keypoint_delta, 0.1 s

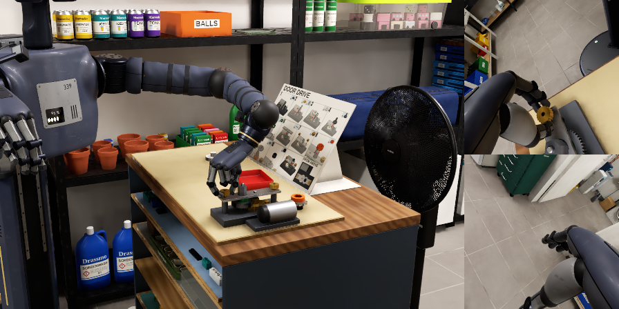R -373 284 910, 0 100 0, 82 0 -57, 96, tips 15 -12 123, 21 106 124, 4 106 125, -13 107 122, -28 104 102. L -17 495 1312, 0 100 1, 90 -1 44, 19, tips 14 -30 124, 24 -63 125, 6 -63 124, -10 -41 57, -22 -41 52. Base. Camera 590, 0 29 96, 100 0 0

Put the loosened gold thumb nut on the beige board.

R500500500 L499500501479501500521500495t502487497i499505499m499504499r499499499l500500500 B500500500
